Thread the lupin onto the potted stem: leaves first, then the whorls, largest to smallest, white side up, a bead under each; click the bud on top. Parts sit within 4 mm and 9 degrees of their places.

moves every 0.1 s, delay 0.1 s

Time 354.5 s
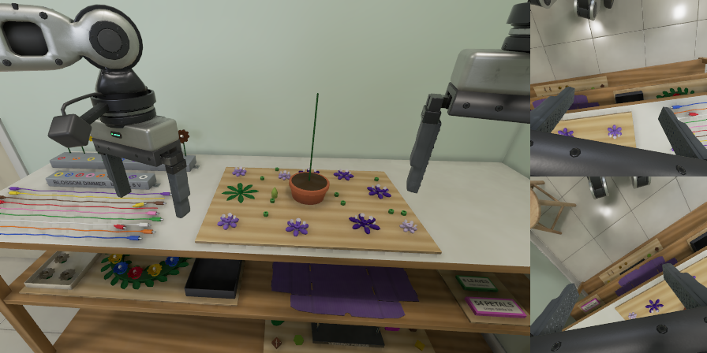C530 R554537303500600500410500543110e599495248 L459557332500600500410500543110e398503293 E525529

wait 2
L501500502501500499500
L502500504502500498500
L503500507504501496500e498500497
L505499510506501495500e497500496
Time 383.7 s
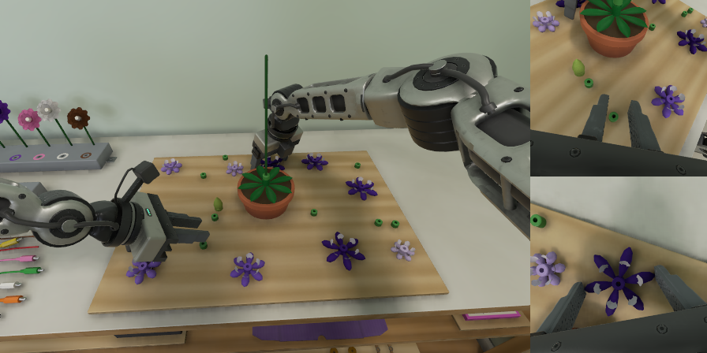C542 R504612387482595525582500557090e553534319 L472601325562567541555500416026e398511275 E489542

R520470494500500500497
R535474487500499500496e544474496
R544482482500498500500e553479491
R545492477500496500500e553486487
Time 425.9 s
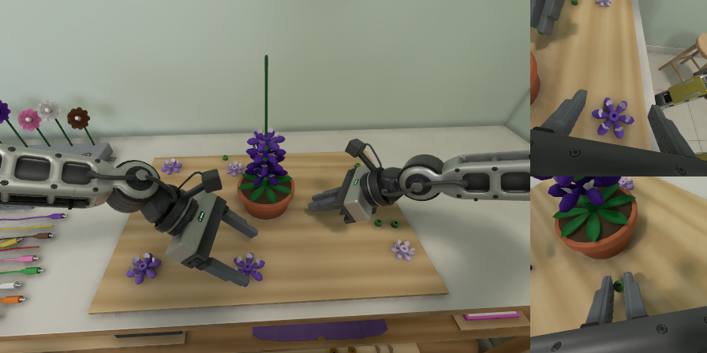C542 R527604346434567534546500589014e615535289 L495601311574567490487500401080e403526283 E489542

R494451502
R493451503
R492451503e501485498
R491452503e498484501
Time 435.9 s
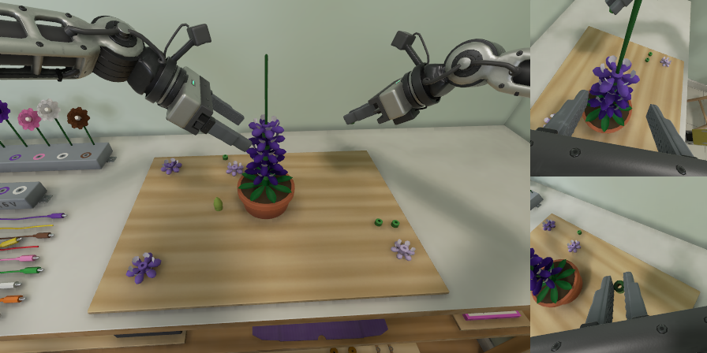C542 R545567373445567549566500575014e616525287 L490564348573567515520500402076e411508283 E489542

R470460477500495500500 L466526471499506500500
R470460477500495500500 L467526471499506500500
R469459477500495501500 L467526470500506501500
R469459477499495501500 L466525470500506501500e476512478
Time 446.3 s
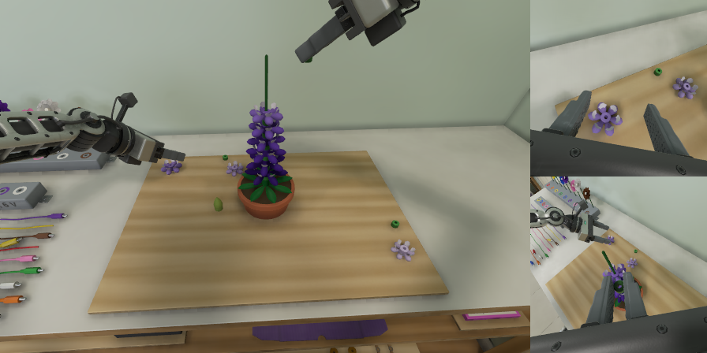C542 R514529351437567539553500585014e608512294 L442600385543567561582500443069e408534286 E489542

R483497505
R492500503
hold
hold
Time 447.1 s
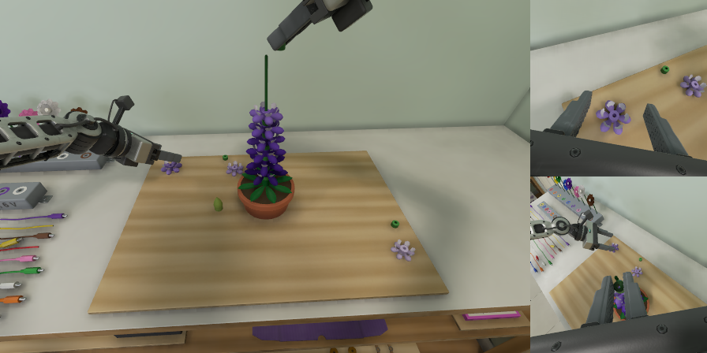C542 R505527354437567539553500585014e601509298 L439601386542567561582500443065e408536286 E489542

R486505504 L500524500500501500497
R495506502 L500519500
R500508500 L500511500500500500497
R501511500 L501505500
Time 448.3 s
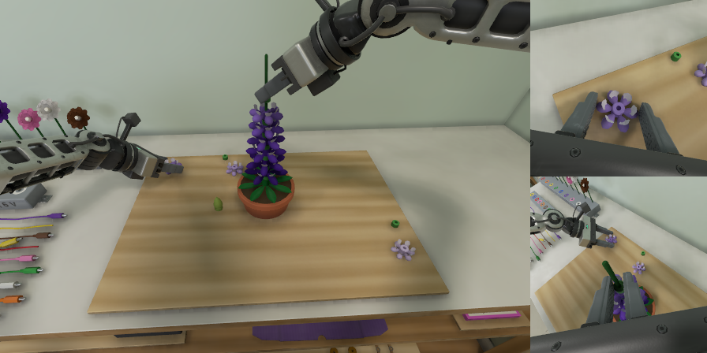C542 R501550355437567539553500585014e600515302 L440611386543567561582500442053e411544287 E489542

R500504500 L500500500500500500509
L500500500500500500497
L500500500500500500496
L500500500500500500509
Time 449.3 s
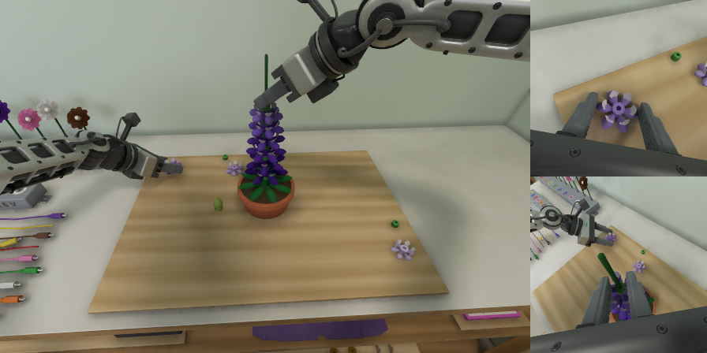C542 R501551355437567539553500585021e600516302 L440611386543567561582500442053e411544287 E489542

R522495487500500500503 L502472499
R534497481 L507460495
R540502479500500500503 L514455491500502500500e492456496
R543512483500502500500 L519454488500503500500
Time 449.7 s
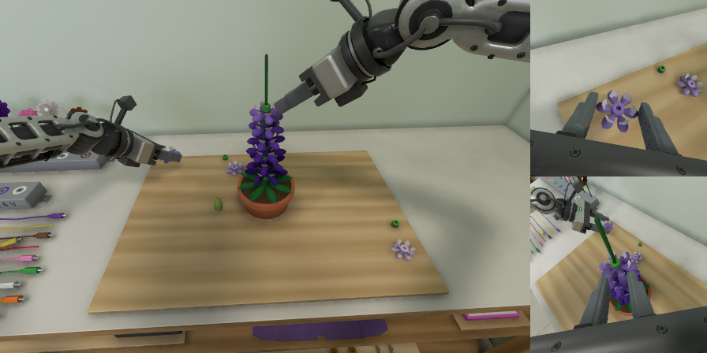C542 R514550348437567540553500585027e612519292 L443596384544567561581500442053e407530286 E489542

R542521488500505500500 L523455486500503500500
R540529491500508500500 L525458484499504500500
R538532494500509500500 L526457484500504500500
R537534495499510500500 L527458484500504500500
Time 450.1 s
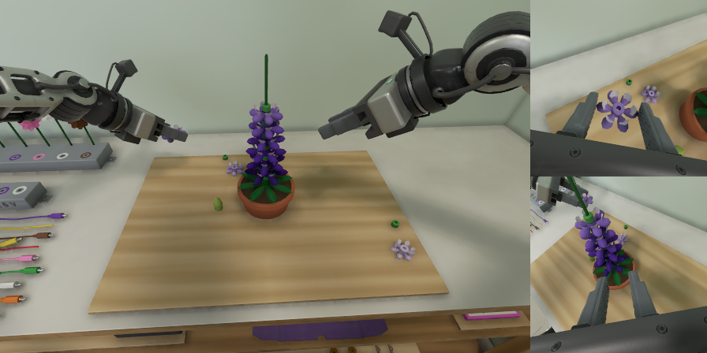C542 R529559344441566545560500580027e620525280 L452579378546567558579500438053e406516283 E489542

R537534495499510500500 L527458484500504500500
R538534494500510500500 L527458484499504500500
R538533493500510499500 L526458484499504500500
R538533493500510499500 L526458484500504500500
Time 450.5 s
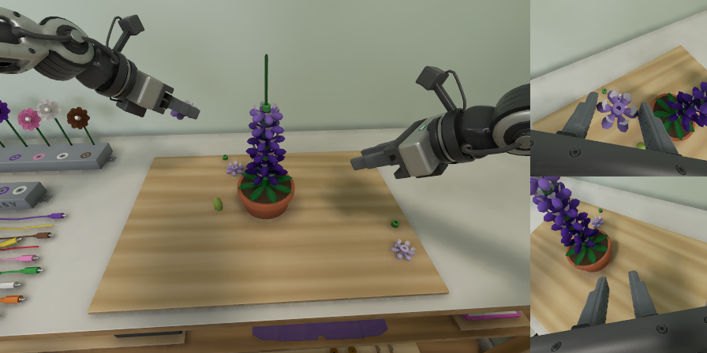C542 R546574342448567553572500570027e627532266 L463560371549567556575500434053e409501279 E489542

R538533493500510500500 L527458484500503500500
R538533493500511500500e503506470 L527458484500503500500
R537533494500510500500e502507474 L528458484500504500500
R531530497500506500500 L529459484500504500500
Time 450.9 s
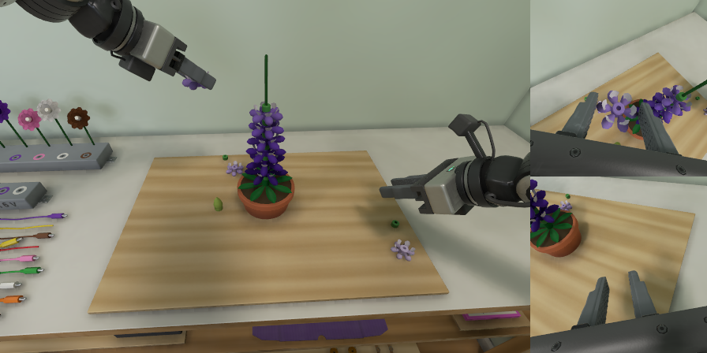C542 R564590338458567562583500556027e630536249 L476540363552567553571500430053e415486272 E489542

R524528499 L531462485500504500500e518479489
R514522501 L531472488
R506516503 L530482491
R501508502 L525491494
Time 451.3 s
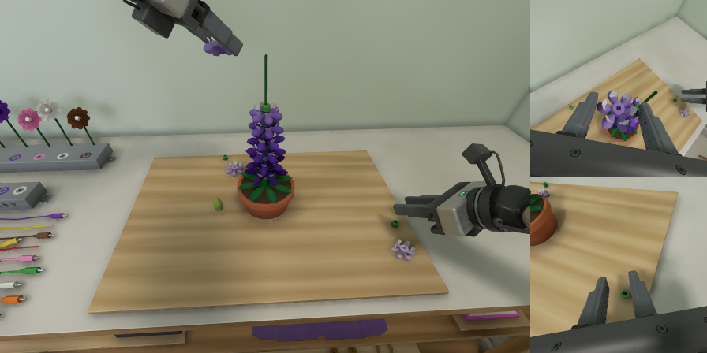C542 R571600339459567562583500555027e630536249 L490527358554567551569500427053e423479269 E489542

L518497497
L509500499
hold
R500500501
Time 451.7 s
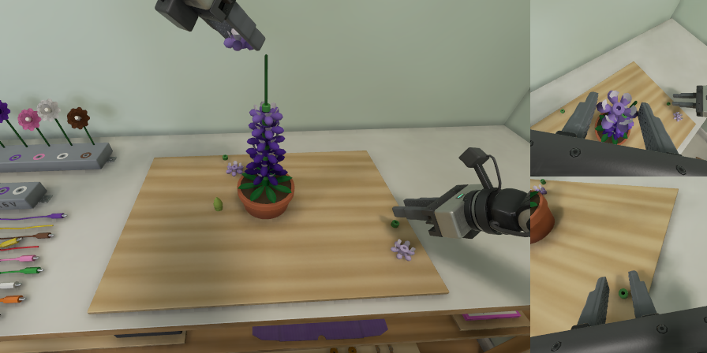C542 R571601339459567562583500555027e630536249 L495527357554567551569500427053e427477269 E489542

hold
R500502500500501500497 L502500500
R500512500500501500496 L511500499
R499522499500500500497 L521500497500501500500
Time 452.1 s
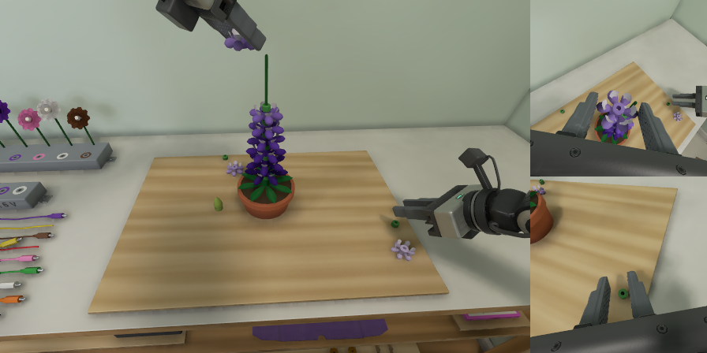C542 R571601339460567563584500554023e630536249 L495527357554567551569500427053e427478269 E489542

R500524499 L522501497
R499519499500500500497 L516502498
R499512499 L507504499
R500505500500500500497 L502506500
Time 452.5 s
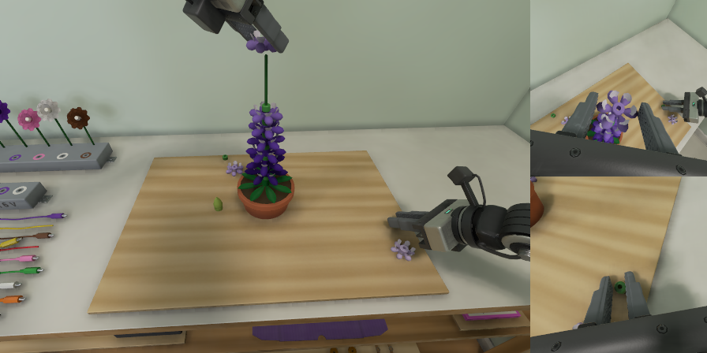C542 R570611338459567562584500555018e629536255 L503528356554567551568500427053e432477270 E489542

L500509500
R500501500500500500497 L500511500
R500500500 L500513500
L499516500
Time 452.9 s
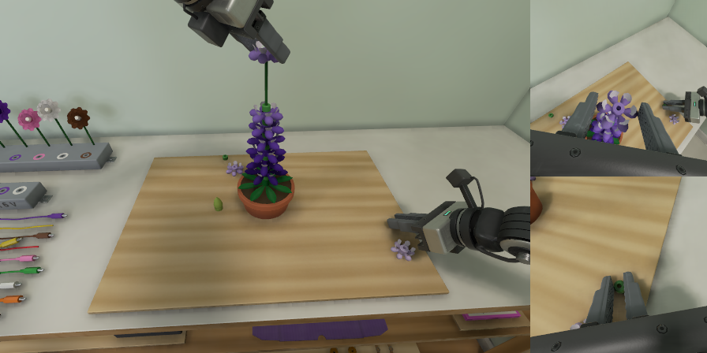C542 R571611339459567562584500555014e629537255 L503532356554567551568500427053e432478271 E489542

R500500500500500500496 L499524500
R500500500500500500509 L500530500
L500530500
R500498500 L500526500
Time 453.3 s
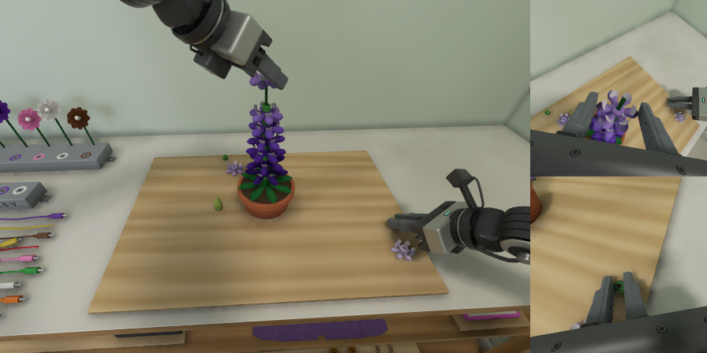C542 R571611338459567562584500555014e629536255 L503542356554567551568500427053e432480274 E489542

R500487500 L500517500
R499477500 L500509500500500500511
R496476501500499500500
R494481502
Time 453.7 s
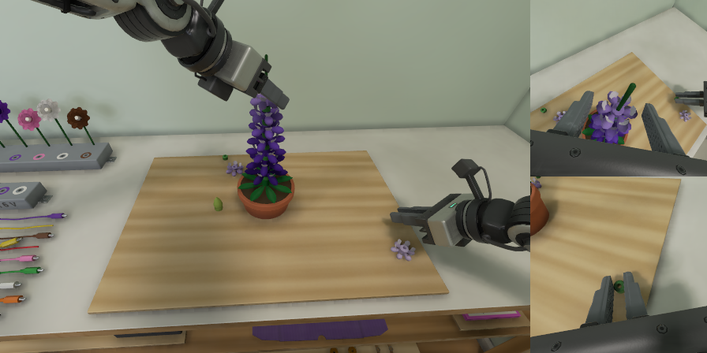C542 R570605339459567562584500555015e630536252 L503549356554567551568500427064e432483276 E489542

R496490501500499500500 L500500500
R499496500
hold
hold
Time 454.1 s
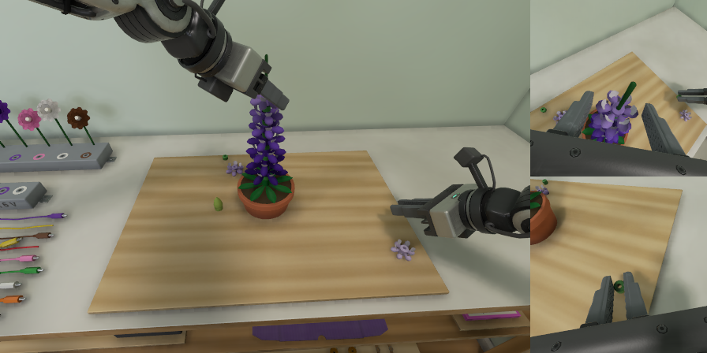C542 R569601339459567562583500556015e630536251 L503549356554567551568500427064e432483276 E489542

R496488501500500500507 L491504490
R491474502 L481510481
R481463504500497499500 L469518479
R473459507500495500500 L463526484
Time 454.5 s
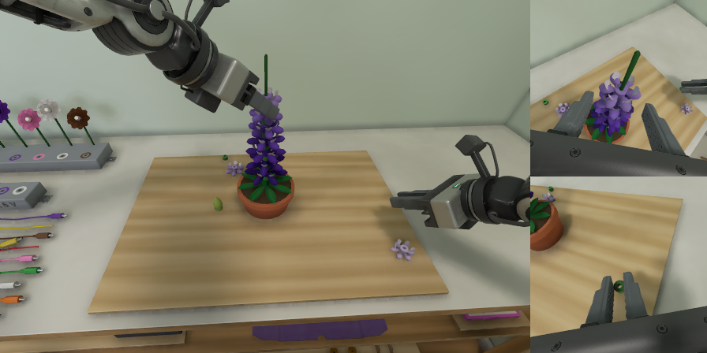C542 R566593339458567562583500556014e630535250 L498551350554567551568500427064e429481274 E489542

R468457508500493500500 L461533499500498500500
R467457507500492500500 L464537513500497500500
R467458507500492500500 L472541524500495500500
R467458508500492500500 L480543530500493500500
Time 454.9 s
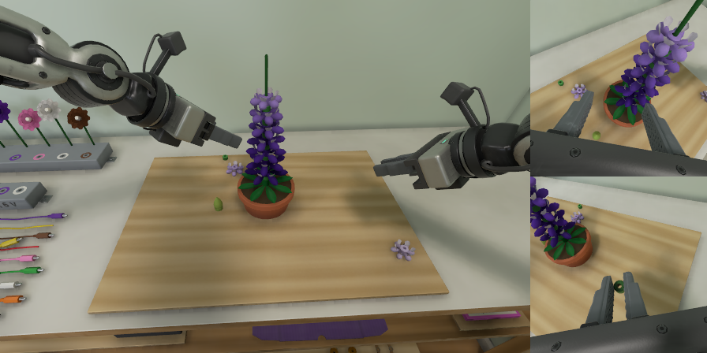C542 R551573343452567556576500566014e628533261 L481568353552567553571500430064e416491277 E489542

R467457508500492500500 L490542534500492500500
R467458508500492501500 L497541537500491500500
R467458508500492501500 L504541538500491500500
R467458508500492500500 L508539538500492500500
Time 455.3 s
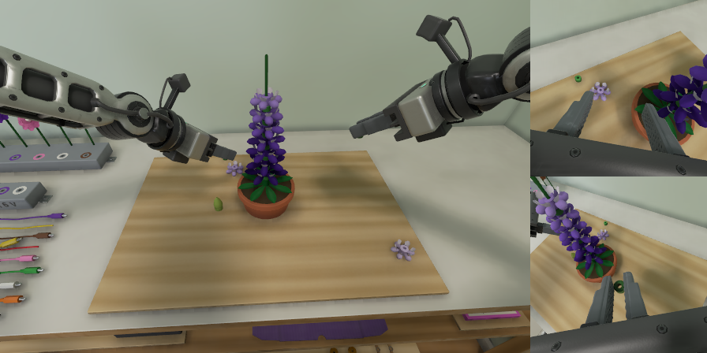C542 R538556346446567551568500573014e625529271 L478585367546567558578500438064e420502285 E489542

R467457507500492500500 L509533534500493500500
R466458507500492500500e478479531 L508527529500493500500
R465459508500492500500e475477530 L506519522501495500500
R464462509501493500500e473478528 L505512515501497500500
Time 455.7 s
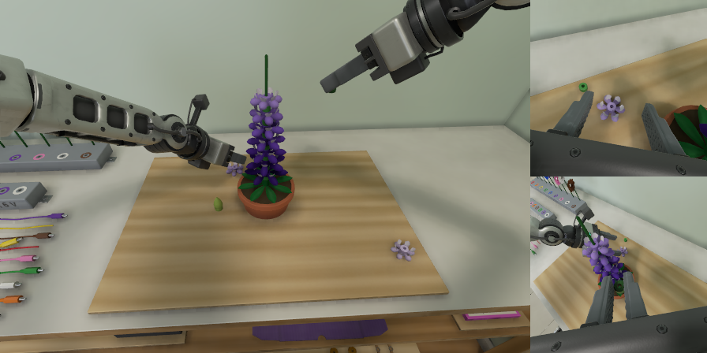C542 R524538349440567543559500581014e616522286 L481599380540567562584500446064e431517294 E489542

R465472509501495501500e473481524 L503505508
R468482508500497501500
R475491507
R482497505
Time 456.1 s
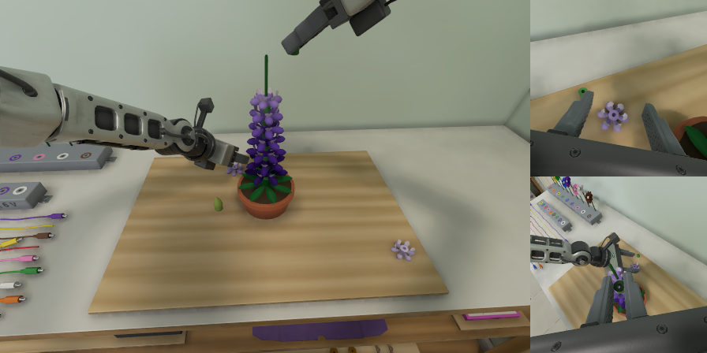C542 R509527353437567539553500585014e605513297 L482601383539567564585500448064e435522296 E489542

R491500503
hold
hold
hold
R490501503500499500509 L500512501500500500497
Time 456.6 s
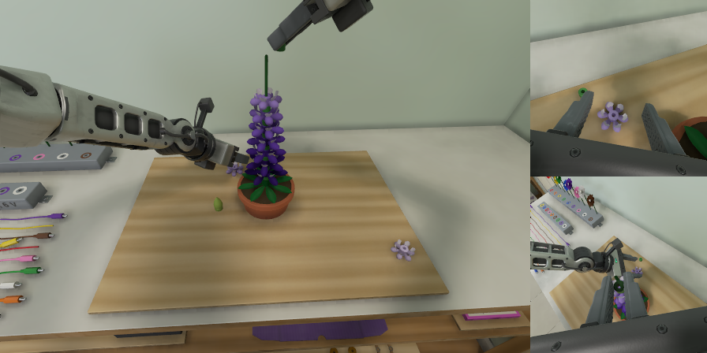C542 R506527354437567539553500585014e601512299 L482601383539567564585500448064e435522296 E489542

R482503506 L500522501
R485505505 L500525500
R495506501 L500519500500499500497
R501508499 L501511500
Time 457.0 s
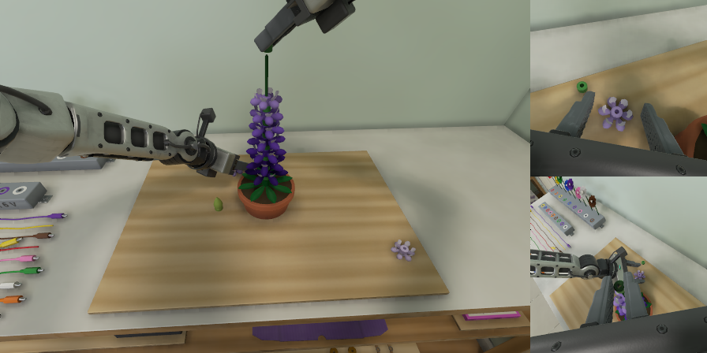C542 R501528355437567539552500585015e597511302 L482608383539567563585500448061e435529296 E489542

R501511500 L500505500500500500497
R500515500
R500519500 L499501500500500500497
R500524500
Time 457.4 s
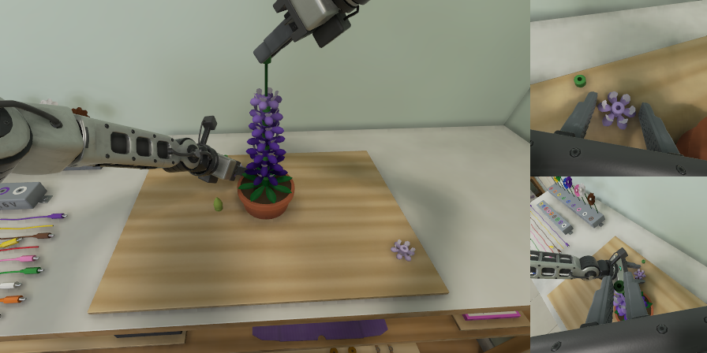C542 R501534355437567539552500585015e599514302 L482611383539567564585500448052e436531296 E489542

R500527500 L500500500500500500497
R500521500
R500512500500500500510 L500499500500500500497
R500505500500500500506
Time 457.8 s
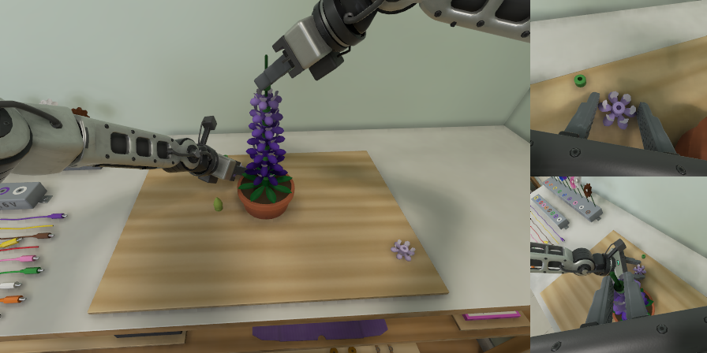C542 R501543355437567539552500585015e600518302 L482611383539567564585500448049e436531296 E489542

L500500500
L500501500500500500496
L500500500500500500509
hold
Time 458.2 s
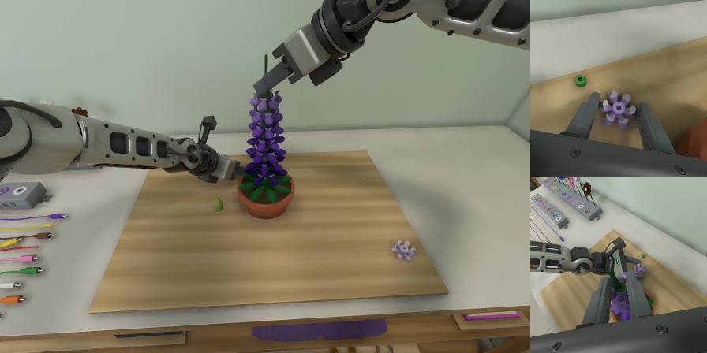C542 R501544355437567539552500585021e600518302 L482611383539567564585500448048e436531296 E489542

hold
hold
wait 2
R511498493e510496491 L500488500
R523498486500500499517e520499483 L500473499
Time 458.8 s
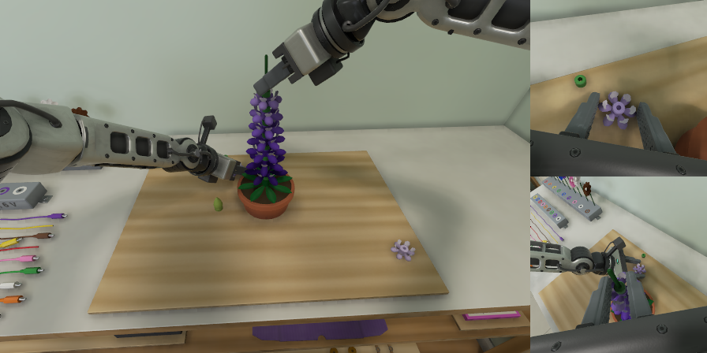C542 R501544355437567539552500585021e600518302 L482611383539567564585500448049e436531296 E489542

R534506481499501498500 L500459496500502500500
R538519480498502497536 L501454491499503500500
R539527480497503496500 L501451487499504500500
R538531481497503494500 L501451484500505500500
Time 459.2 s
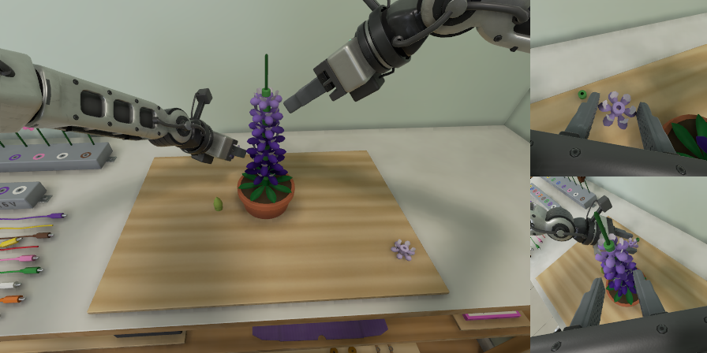C542 R516549347440570539554500584053e610520293 L483593381541567562584500446049e434517294 E489542

R537533482496503494500 L502452483500506500500
R537534483496503494500 L502453483500506500500
R537534482496504494500 L502452482500505500500
R536534482496504495500 L501452482500505500500
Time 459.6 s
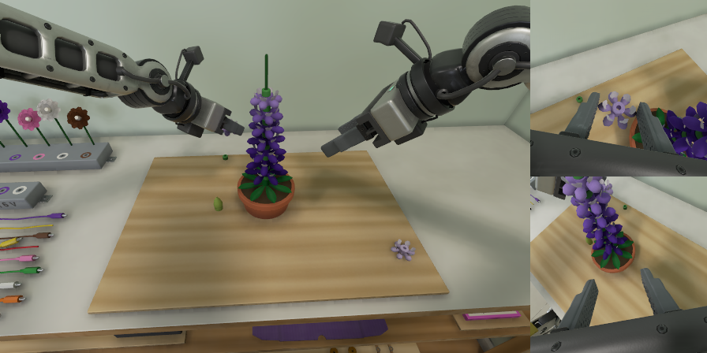C542 R534565338449577538559499581057e622528278 L483569372546567559579500439049e426498285 E489542

R536533482495503495500 L501452482500505500500e490471479
R537534483495503494500 L502453482499505500500
R537534483496503494500 L502453482499505500500
R537534482496503495500 L502453482500506500500
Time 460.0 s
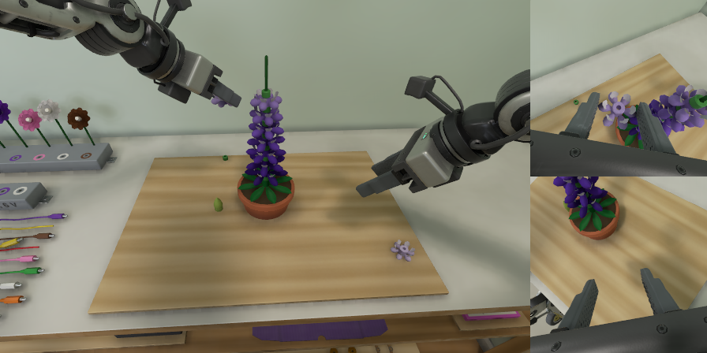C542 R548578331456583535563500578057e627532267 L484551365549567555575500434049e423489278 E489542

R536534483496503495500 L504452482500506500500
R535534484496503495500 L507455483500505500500
R530531486496503496500e502506476 L515465487500503500500
R523528489 L521476491500502500500
